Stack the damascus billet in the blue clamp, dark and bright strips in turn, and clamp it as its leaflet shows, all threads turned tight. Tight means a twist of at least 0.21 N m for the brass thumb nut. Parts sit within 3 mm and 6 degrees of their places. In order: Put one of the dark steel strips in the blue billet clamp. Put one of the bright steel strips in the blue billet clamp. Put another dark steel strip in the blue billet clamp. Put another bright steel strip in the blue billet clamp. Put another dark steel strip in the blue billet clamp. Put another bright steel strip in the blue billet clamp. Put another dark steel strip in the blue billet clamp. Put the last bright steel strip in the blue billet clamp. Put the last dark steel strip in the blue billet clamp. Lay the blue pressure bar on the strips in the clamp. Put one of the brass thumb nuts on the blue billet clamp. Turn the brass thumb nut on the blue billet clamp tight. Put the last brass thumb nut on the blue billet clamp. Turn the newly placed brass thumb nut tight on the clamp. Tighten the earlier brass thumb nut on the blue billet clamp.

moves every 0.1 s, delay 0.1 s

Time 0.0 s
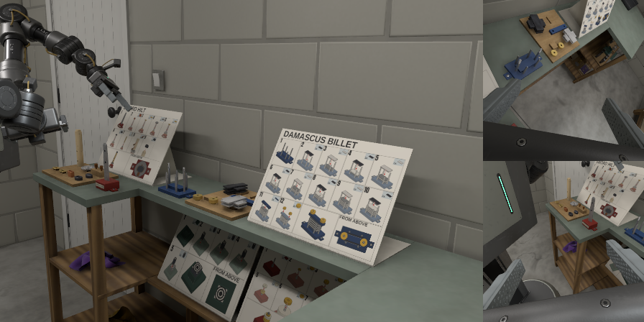C513 R373548537474537589592481534110e358559434 L398542648566564462482464408110e294472687

hold
R500497500 L500497500
R500490500e500491500 L500490500e500491500
R500482500e500482500 L500482500e500482500
R500478500e500478500 L500478500e501477501
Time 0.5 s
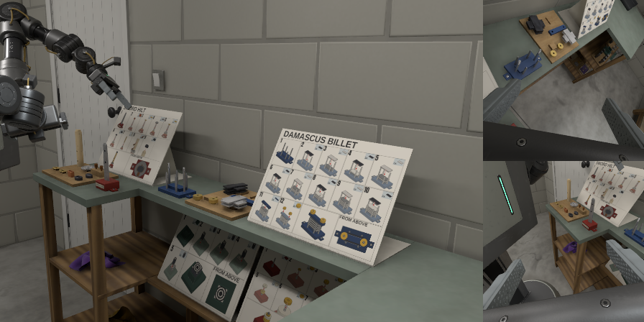C513 R373544537474537589592481534110e358555434 L398538648566564462481464408110e294468687

R499482500e499481500 L499482500e501480501
R500488500e499487500 L500488500e501486501
hold
hold
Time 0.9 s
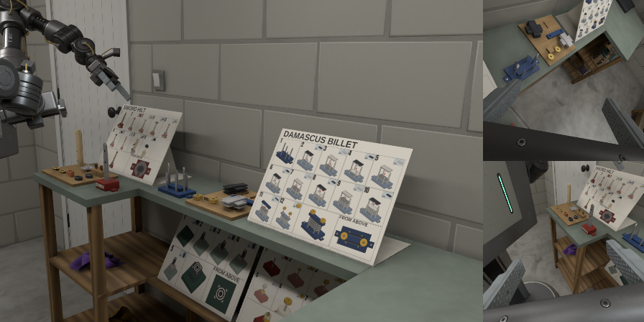C513 R373539537474537589592481534110e358549434 L398533648566564462481464408110e295462687

hold
hold
L499499500
B503500498
B513500493
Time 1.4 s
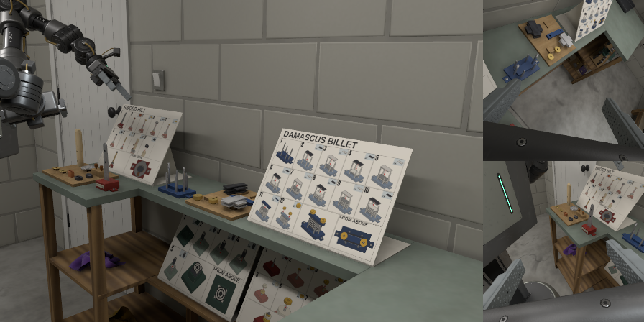C513 R373539537474537589592481534110e358549434 L398533648566564462481464408110e295462687

B527500484
B541499476
R506502497 L507502497 B552499469
B558498467
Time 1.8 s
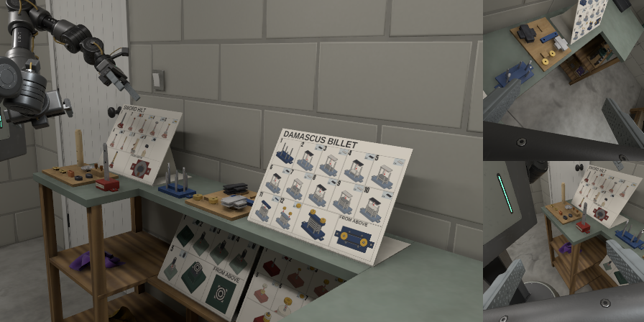C513 R381538532478537590593480530110e362549429 L410532641565564459478464409110e309462684

B561498465
B556498468
B548499473
B536499480
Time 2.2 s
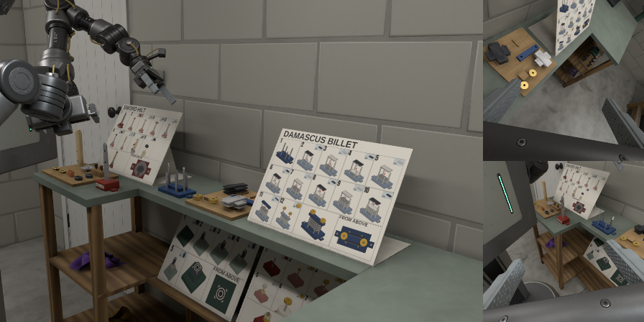C513 R402539515487537592596481521110e372549415 L442533621560565453469464412110e345462675

B523500487
B509500496
B501500505
B499500513
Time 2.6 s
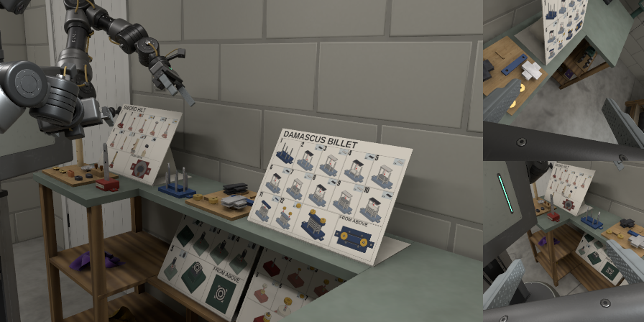C513 R411539508491537593597481517110e377549410 L455533612558565450465464413110e359462670

B499500522
R502501500 L501501501 B500500529
B500500536
R500500501 B500500544
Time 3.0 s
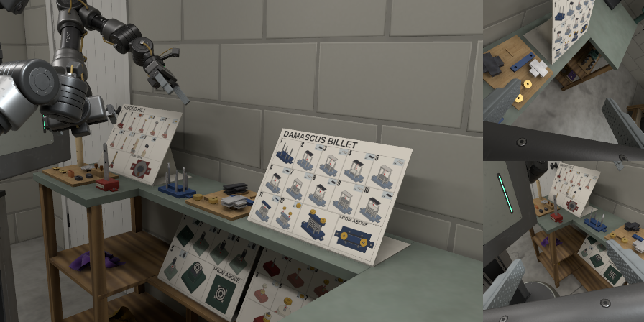C513 R413539514485537592595481524110e388549414 L449533621561565454471464411110e349462672

R499499502 B500500550
L499499501 B500500556
B500500562
L500500500 B500500569
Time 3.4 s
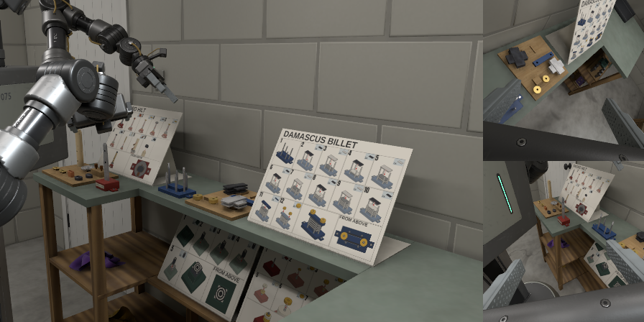C513 R417539527471537588591481538110e409549425 L437533639568564464485464408110e329462673

B500500573
B500500577
B500500580
B500500582
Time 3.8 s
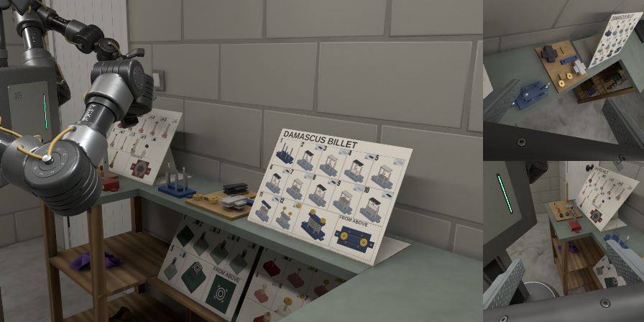C513 R420539544455537581582481554110e428549440 L419533657573564477503464407110e309462672

R500500500 L500499500 B500500585
B500500585
B500500587
L499500500 B500500587
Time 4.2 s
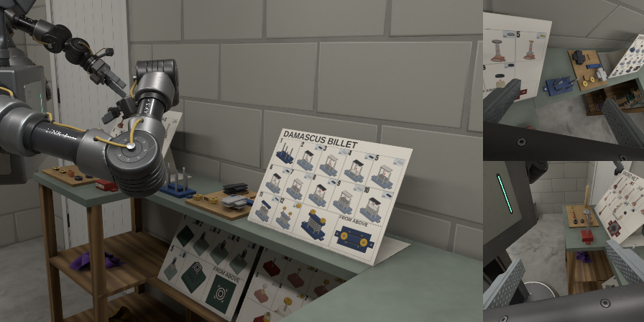C513 R419539566436537568566481573110e453549467 L390533676576564496525464410110e280462663

B500500585
B500500585
B500500582
B500500578
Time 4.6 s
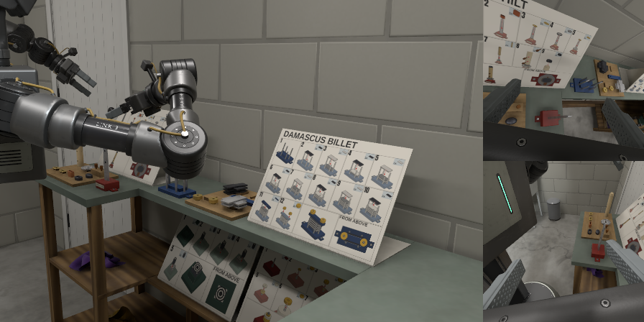C513 R412539588421537550546481587110e470549501 L356533687575564515547464419110e253463647

B500500575
B500500571
B500500564
B500500560
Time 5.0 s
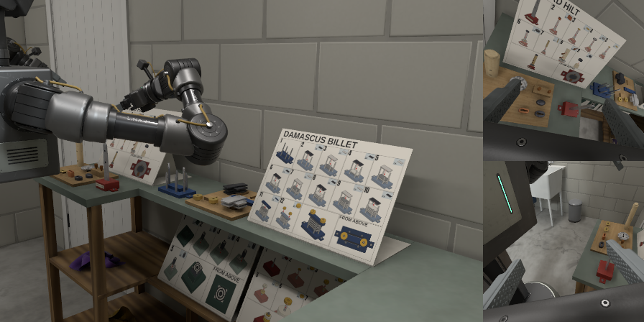C513 R400539607412537529523481595110e478549539 L322533689569564533565464433110e231463623

L501500500 B500500554
L501500500 B500500547
B500500540
R501500499 B500500534
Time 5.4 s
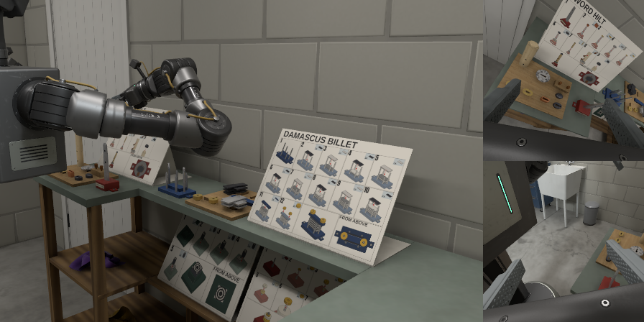C513 R392539616409537517510481598110e478549556 L304533687564564542574464443110e223462611

B500500526
L501500500 B500500517
R501500499 L502500500 B500500510
hold
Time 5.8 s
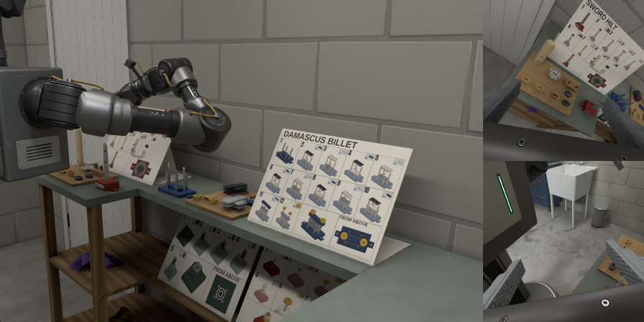C513 R387539621407537509502481598110e477549568 L293533685560564547578464449110e219462603

hold
hold
hold
hold
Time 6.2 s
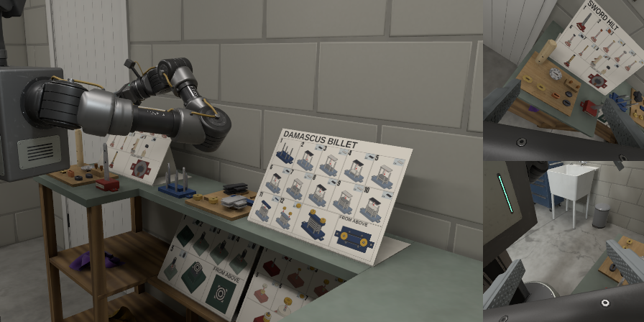C513 R386539621407537509502481598110e477549569 L292533684560564548579464449110e218462602

R500501501499501499500
R500505503496503497500
R501510506491506495500e502489501
R503516510486510492500e504480499
R506522513482515489500e504475500
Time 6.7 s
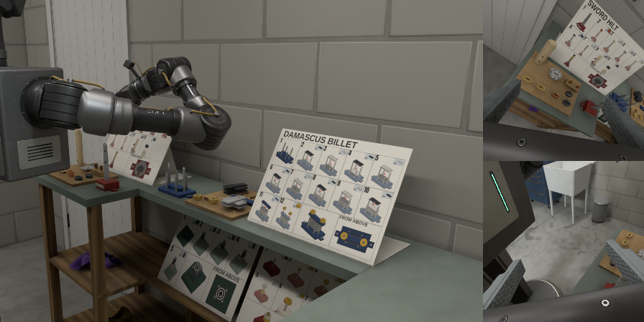C513 R386541622409541510505487599110e477547569 L292533684560564548579464449110e218462602

R511527515479521487500e505469501
R519531517477526485500e504466499
R528532518477531484500e504461497
R537533518477535483500e503458497
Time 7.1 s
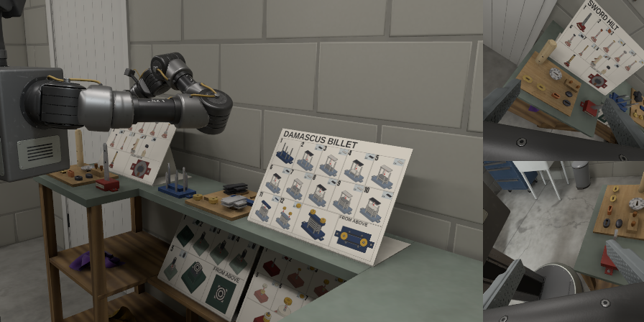C513 R391552629423561519533513593110e479535569 L292533684560564548579464449110e218462602

R547531516480540483500e500455494
R558527514483544483500e500453490
R566521509487546485500e499457487
R573515505491547486500e498458484
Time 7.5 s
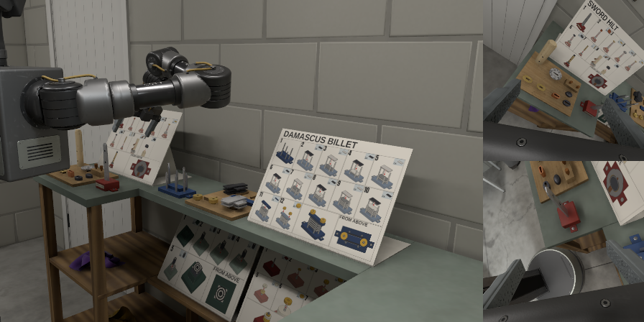C513 R410565636455583532581523554110e480517567 L292533684560564548579464449110e218462602

R576508501496546487500e497460482
R575501496499545488500e496463482
R571495492502541489500e495468484
R563491490505536490500e495472484
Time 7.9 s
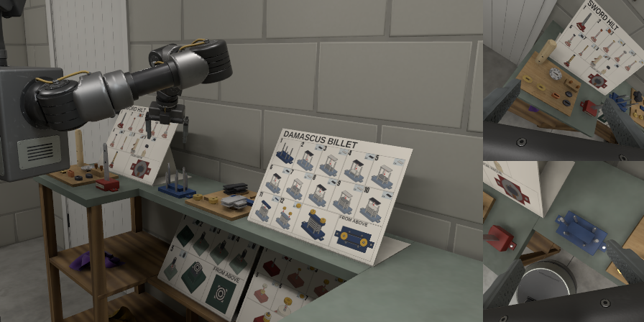C513 R441569637496591541599509490110e479501559 L292533684560564548579464449110e218462602

R554490489506530492500e495477486
R543490489505523494500e496482488
R532491491504517495500e497487492
R518495494503510497500e497492496
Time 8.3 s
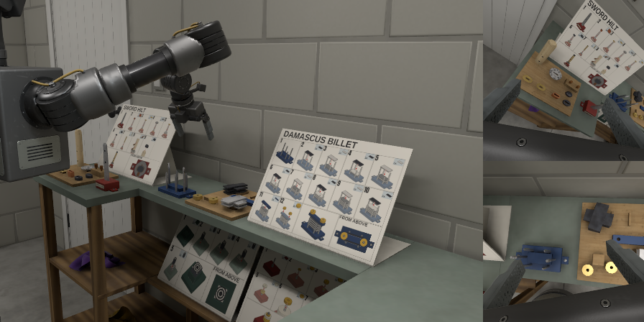C513 R464566632525587543585501448110e477492553 L292533684560564548579464449110e218462602

R507498498
R502499500
hold
hold
